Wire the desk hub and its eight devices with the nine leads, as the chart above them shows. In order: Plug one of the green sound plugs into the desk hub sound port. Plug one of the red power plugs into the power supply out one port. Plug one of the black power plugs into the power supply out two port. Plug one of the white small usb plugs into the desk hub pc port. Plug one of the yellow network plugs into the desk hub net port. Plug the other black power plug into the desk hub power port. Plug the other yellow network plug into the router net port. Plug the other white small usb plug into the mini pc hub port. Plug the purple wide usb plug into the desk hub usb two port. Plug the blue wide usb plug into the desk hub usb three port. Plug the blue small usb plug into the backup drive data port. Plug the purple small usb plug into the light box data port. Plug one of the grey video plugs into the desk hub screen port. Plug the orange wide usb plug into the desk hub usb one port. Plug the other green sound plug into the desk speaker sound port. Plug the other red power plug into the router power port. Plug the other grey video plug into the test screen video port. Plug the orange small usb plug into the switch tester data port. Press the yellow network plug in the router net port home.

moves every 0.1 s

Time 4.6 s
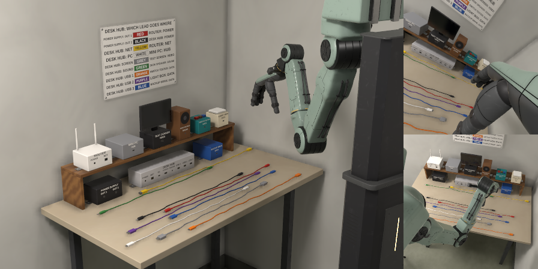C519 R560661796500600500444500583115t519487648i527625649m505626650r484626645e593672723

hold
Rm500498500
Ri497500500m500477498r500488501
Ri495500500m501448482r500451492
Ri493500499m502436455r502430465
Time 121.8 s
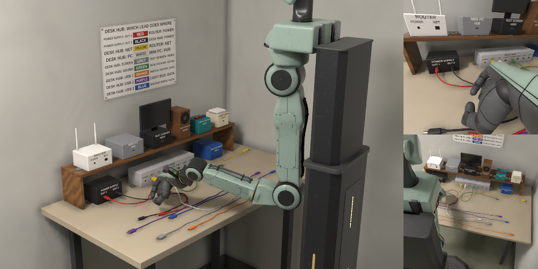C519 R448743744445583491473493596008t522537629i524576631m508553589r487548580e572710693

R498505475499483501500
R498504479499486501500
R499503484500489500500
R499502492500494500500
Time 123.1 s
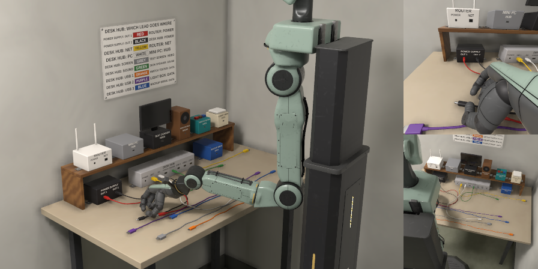C519 R441749729448583479453493588008t522537629i524576631m508553589r487548580e571710694

R493512495500501500500
R498512497
R500510499
R501507500
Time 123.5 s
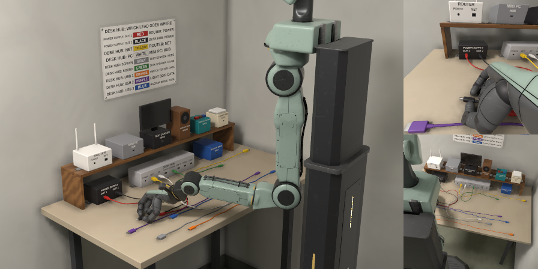C519 R439753727448583479454493588007t522538628i524576631m508553589r487548580e570710694

hold
Rt499499501
Rt499498501
Rt499499501i500498500
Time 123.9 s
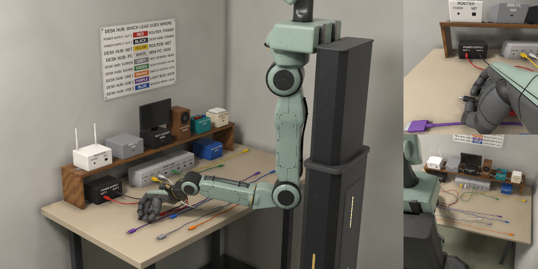C519 R439753727448583479454494588007t523538628i524576631m508553589r487548580e570710694

Rt499503501i500494500
hold
Ri501494500
Ri501494499
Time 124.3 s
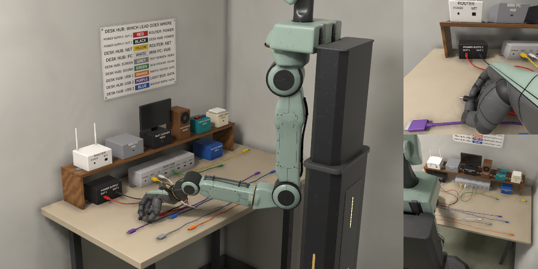C519 R439753727448583479454494588003t523539628i524570631m508553589r487548580e570710694

Rt499503500i501494499
Rt499500500i500499499
Rt499507497i501492496m500500499r500500499
Rt500516492i503484490m500500496r500500496
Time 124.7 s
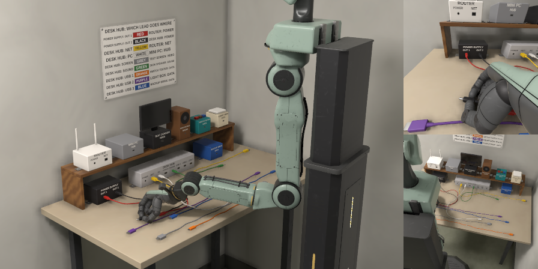C519 R439753727448583479454494588001t524540628i525567630m508553589r487548580e570710694

Rt502523488i505478486
R499504501t502523488m500500496r500500496
R499498501m500500496r500500497
R500492500t502524487i505478485m500500496r500500497
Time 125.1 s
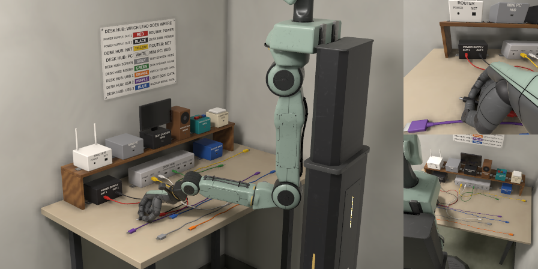C519 R439753727448583479454494588000t524540628i525565631m508553585r487548575e570710694

R500486500t502524487m500500496r500500497
R500485500t502521489i505480487m500500496r500501497
R500490500t501517492i503484490r500501497
Rt501513494i503487492m500500497r500501497
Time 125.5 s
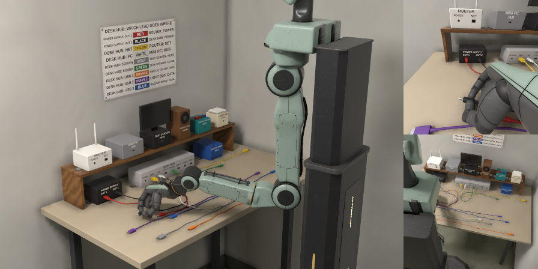C519 R439747727448583479454493589000t523541629i525566632m508553579r487549571e570710694

Rt500512495i502488493m500500497r500501497
Rm500501497
R500499501
R496494509500504500500t501512494r500502499
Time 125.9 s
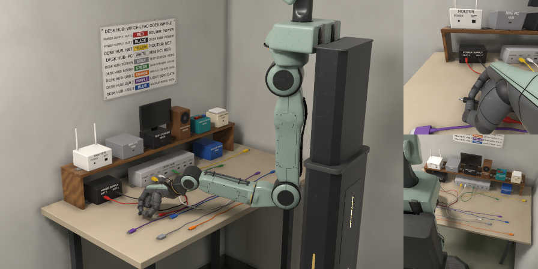C519 R439747727448583479454493588000t523541629i525566632m508554575r487550568e570710694

R491488520500510500500
R486484530500514500500
R484481536500517499500t502514493i503486491
R485480537500519499500t502516492i504484490
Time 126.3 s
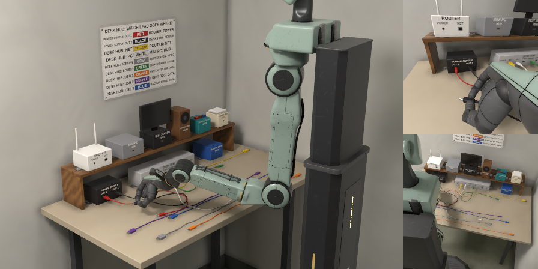C519 R433741740445583489472494596000t523541629i525566632m508554575r487552567e559710697

R488482535500519499500t502519490i504482488
R495488533500519499500t503521488i505480486
R501493531500519499500t503523487i505478484
R506499528500518499500t503524486i505477483
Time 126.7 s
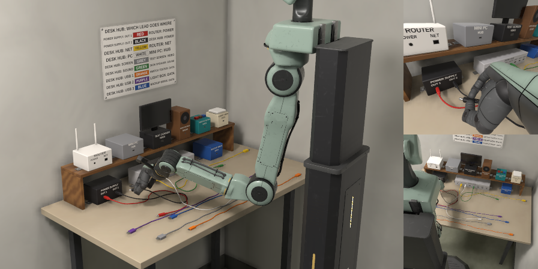C519 R431735755445583505501495600000t523541629i525566632m508554575r487552567e547709700

R510502526500518499500
R512504526500519499500
R513505525500519499500
R513505525500519500500
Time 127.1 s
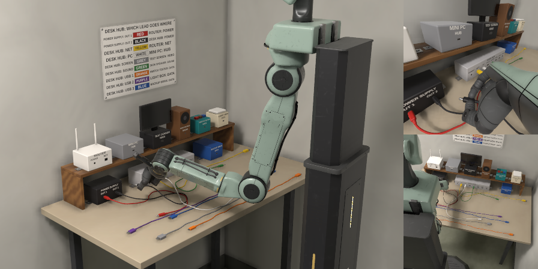C519 R436737768449584519529496596000t523541629i525566632m508554575r487552567e541707702

R513506525500519500500
R513505524500518499500
R513505524500518499500
R513505525500519499500
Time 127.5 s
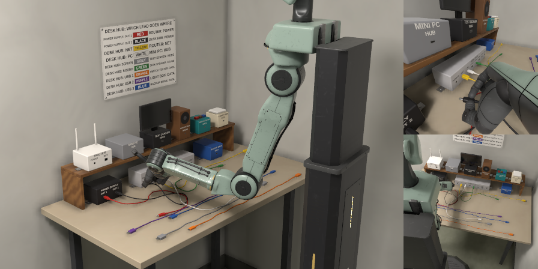C519 R442739779456584532554496584000t523541629i525566632m508554575r487552567e534705706

R512506526499519499500t502522488i504479485
R507509527499516499500t503524486i505477483
R500513528500514499500
R494515524500509500500
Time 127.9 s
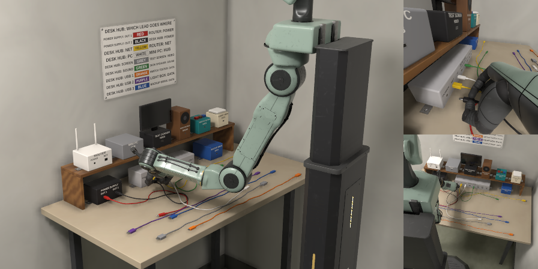C519 R446743792467584542574496567000t523541629i525566632m508554575r487552567e524701712

R489514518500504500500
R492509509
hold
R500500500t503523487i505478484
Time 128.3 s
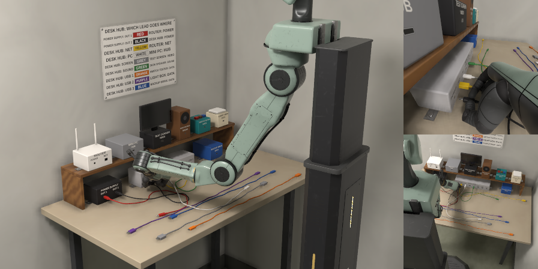C519 R442748797468584543576496565000t523541629i525566632m508554575r487552567e518697715

R500499500t502519489i504481487r500500499
Rt502515492i503485490m500501498r499501498
R498500501500499500500t501511494i502488492r499501499
R497499504500498500500i502488493m500500499
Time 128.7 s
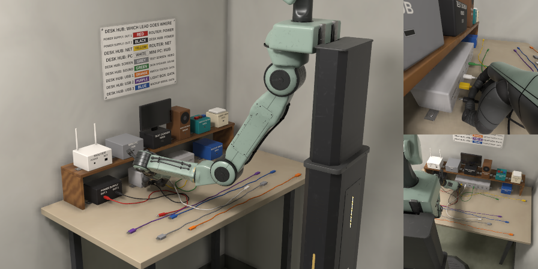C519 R442747797468584543576496565000t523541629i524566632m508555574r486553566e518697715

R497499505t502513494i503487492m500499501r500500501
R497499503t501512495i502488493
R497499502
R497499502m500500501r500499501
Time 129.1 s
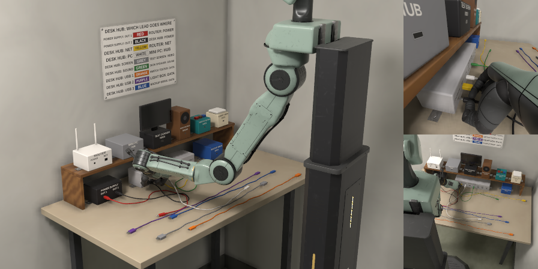C519 R441747799467584542575496566000t523541629i525566632m508554575r486553567e517696716

R497500502
R497500503500501501500t502514493i503486491
R497501503t502517492i503484490
R496501504500501500500t503519490i504482488
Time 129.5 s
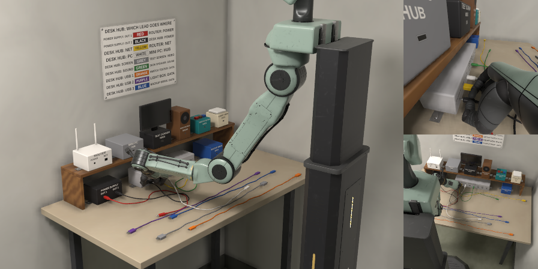C519 R440747799467584543576496565000t523541629i525566632m508554575r486552567e516696717

Rt503521488i504480486
Rt504523487i504478484
Rt505524486i505477483
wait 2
R496501504
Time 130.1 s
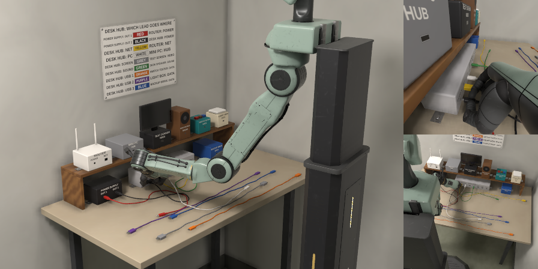C519 R440747799468584543576496565000t521541629i525566632m508554575r486552567e515695717

R495501504500501500500
R495501505
hold
hold
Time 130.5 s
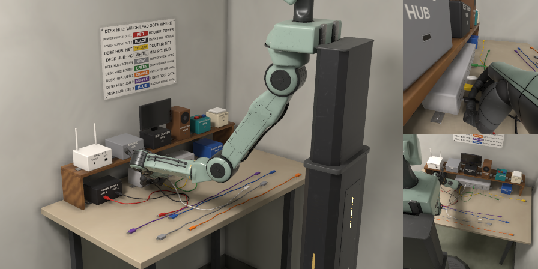C519 R440747799469584544577495564000t521542628i525566632m508554575r486552567e514695717

R499501502499499501500
R503501498499498501500
R506501496500498500500
R508501494500498499500
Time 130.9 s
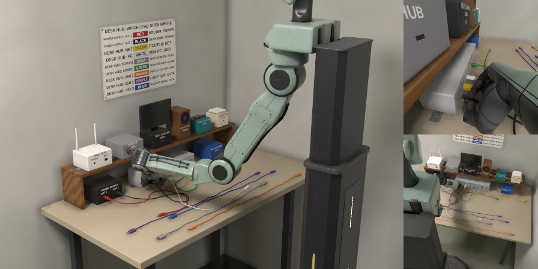C519 R441747799467584543576496565000t521542629i525566632m508554575r486552567e517697716

R505500496t506520489i504480486r500500499
Rt505516492i503484490m500501498r500501498
Rt505512494i502488492
Rt504512495i502488493m500500499
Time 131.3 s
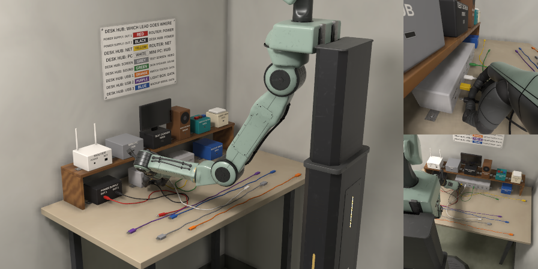C519 R442747798467584543575496566000t522541629i525566632m508555574r486552566e519698715

Rm500500501r500500501
Ri502489493
Ri500488492m500500501
R499501502502498503500
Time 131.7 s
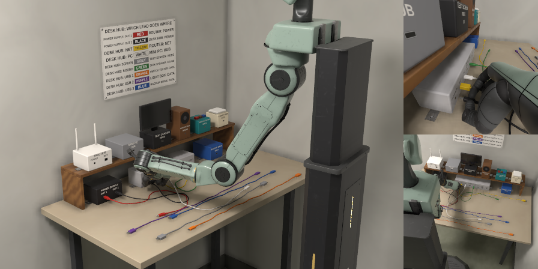C519 R442747798467584543575496566000t523541629i525566632m508555575r486552567e519697715

R498503504504497505500i502488493
R498502504503498503500t503513493i503487492
R497500503501499501500t502512494i502489493
R497500502
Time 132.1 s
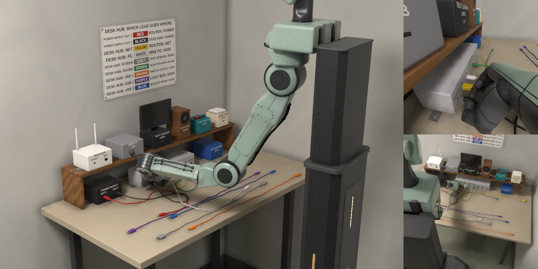C519 R441748799462581545573497568000t524541629i525566632m508555575r486552567e521699715

R497500503t502514493i503486492r500499501
R496500504t502517491i503484490
R495500505500500500500t503519490i504482489
R494500505t503521488i504480487
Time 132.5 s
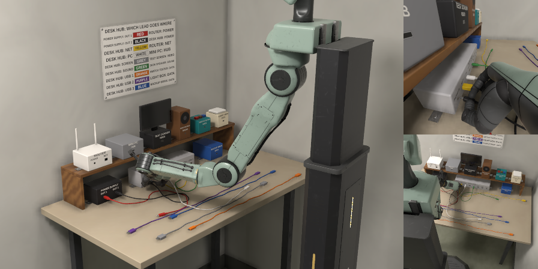C519 R441747799463581545574496567000t524541629i525566631m508555575r486551568e520698715

R492501506500500500500t503523486i504478485
R493501506t503524485i505478484
Rt502524486i505477484
hold
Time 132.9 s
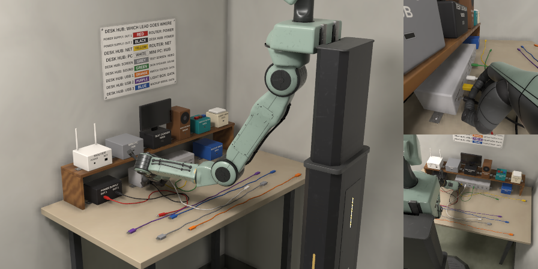C519 R441747799464581547575496566000t524541629i525566631m508555575r486551568e519697715

hold
R497501503
R500501501499497500500
R503501499499497500500
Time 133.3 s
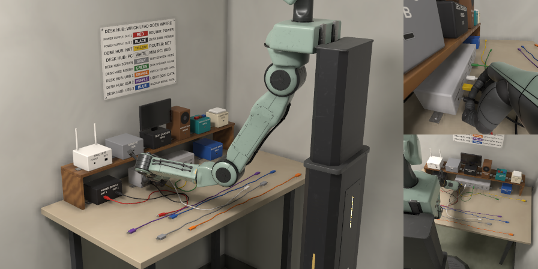C519 R441747799463581546574496567000t523541629i525566632m508555575r486551568e520698715

R504501497499497500500
R503501497
Rt502520488i504480486r500501499
Rt501517491i503483489m500500499r500501498
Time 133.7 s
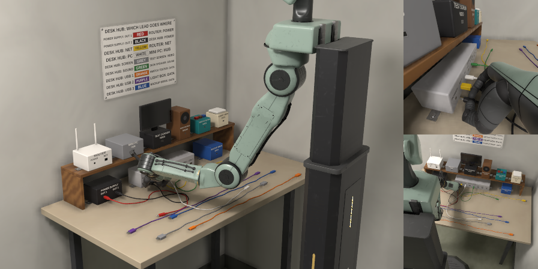C519 R442748798462581545573496568000t523541629i525566632m508555575r486552567e522699714

Rt501513494i502486492
Ri502487492
Rm500500501r500500501
Rt502515492i496487491
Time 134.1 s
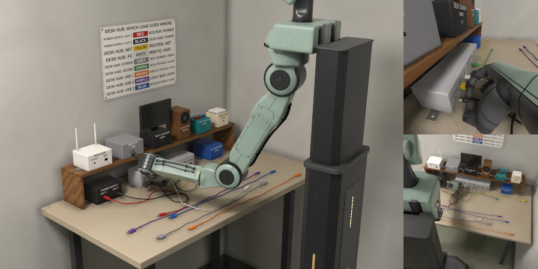C519 R442748798462581545573496569000t521542629i533563631m508555574r486552566e522699714

R498499501498500499500t503512494i494491494
R496497501497500497500
R496498502t503512494i498488492
R497500503
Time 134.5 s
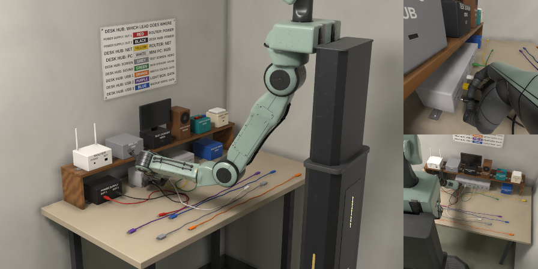C519 R441747798464583542573496569000t521542629i528565632m508555575r486552567e520698715

R498500503
R498500502
R498501502t503514493i501485490r500499500
R497501502500501500500t502514494
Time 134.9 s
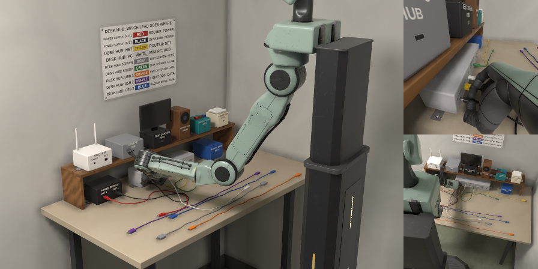C519 R440747799464583543573496569000t520541629i526565632m508555575r486552567e519697716

R497501503
R497501503499501500500t503517492i503482488
R497501503t504519491i504480486
Rt505521489i505478484
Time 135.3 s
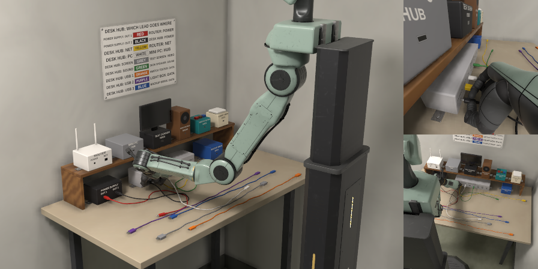C519 R439747799465583543574496567000t518541629i525565632m508555575r486552567e517696717

Rt505523488i505476482
Rt505524487i505475481
R497501503
R496501503500501500500
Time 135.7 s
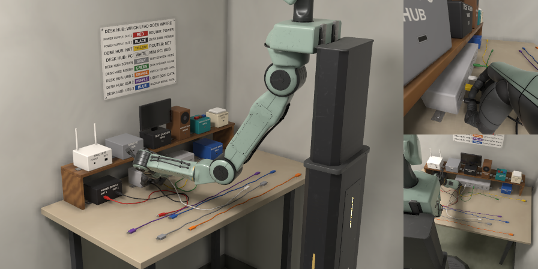C519 R439747800465583543574496567000t518542629i525565632m508555575r486552567e517696717

R495501504
hold
hold
R496501504
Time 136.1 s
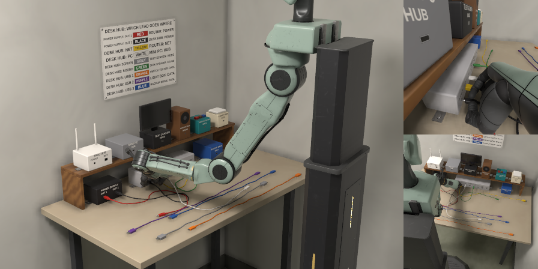C519 R439747800466583543574496567000t516542628i525565632m508555575r486552567e516696717

hold
Rt506523488i505475480
R499501501
R503501498500499501500
R506502495500498500500
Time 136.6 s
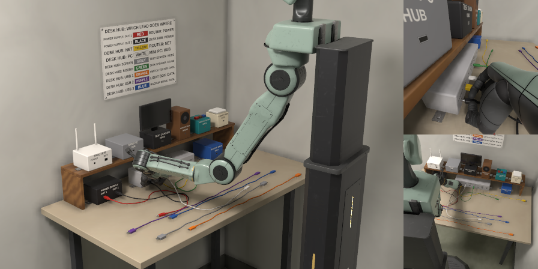C519 R439747800465583543574497567000t517542629i525565632m508555575r486552567e518697716

R508501493500498500500t505521490i505477482
R506500495t505523488i505475480
Rt505520490i505477482
Rt504515493i504480485m500500499r500501499
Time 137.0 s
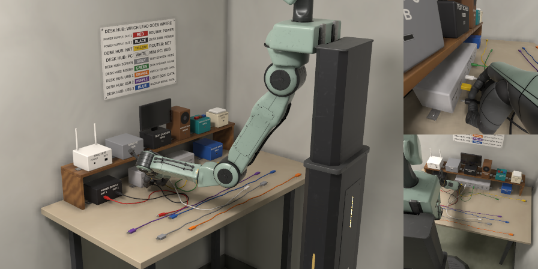C519 R442747798464583543573497569000t516542629i525565632m508555575r486552567e521699715

Rt504511495i503485489m500500498
R500500500t504510496i503486490m500500499
R500502503498504499500m500500501
R499504506497509497500
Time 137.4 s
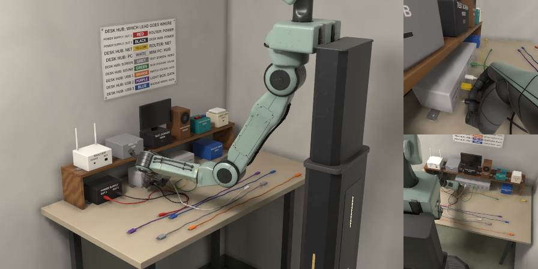C519 R442747798465584543574497567000t516541629i525565632m508555574r486552566e519698715

R497503506498507498500t503512495i503485489r500499501
R497501504t504515494i504482487
Rt503512495i503485489
Rt503515494i503483488
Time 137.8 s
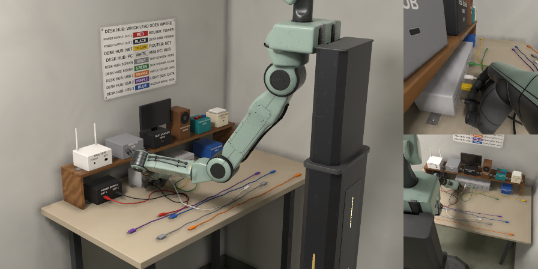C519 R441748799470585544579496562000t517541629i525564632m508555575r486552567e515695718

Rt504517492i504481485
Rt504519491i504479484
Rt504523488i505476480
R498501503t505524488
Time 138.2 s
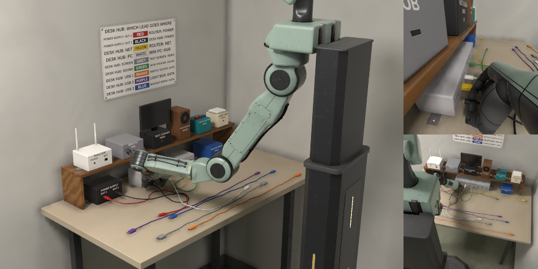C519 R441748799470585544579496562000t516541629i525564632m508555575r486552567e515695718

R497501504
R496501505
R495501506
R494501507500500500500
